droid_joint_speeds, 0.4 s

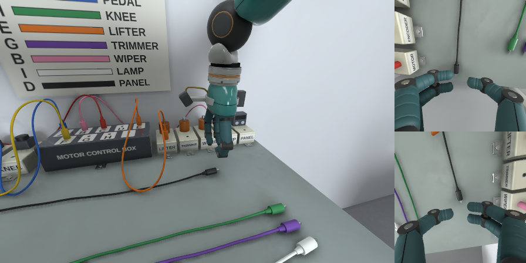R joints 117 37 -124 87 -60 47 -127, 507 -93 871, 3 3 -100, 100 3 3, 22, tips 0 -20 130, 12 19 130, -12 19 130. L joints 86 97 -106 83 -73 58 -171, 402 596 879, 4 5 -100, -98 -18 -5, 22, tips 0 20 130, 12 -20 131, -12 -19 130. Torso joints 476. Base. Head -7 25. Camera 200 -11 1062, 90 -11 -42, -12 -99 0

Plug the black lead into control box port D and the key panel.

[-0.03, -0.34, -0.07, -0.28, -0.06, 0.31, -0.07, 0.82, 0.000, 0.000, 0.000, 0.000, 0.000, 0.000, 0.000, 0.000, 0.000, 0.00, -0.25, -0.20, -0.28, -0.12, -0.01, -0.04, 0.82, 0.000, 0.000, 0.000, 0.000, 0.000, 0.000, 0.000, 0.000, 0.000, 0.003, 0.000, 0.000, 0.000, 0.00, 0.00]
